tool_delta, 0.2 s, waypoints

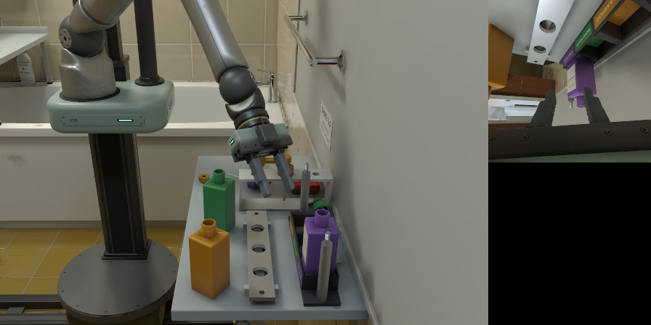R 64 422 762, 34 67 -66, 87 4 49, 40. Camera 572, 0 44 90, 100 0 0

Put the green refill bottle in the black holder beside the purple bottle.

R507495459513492510500
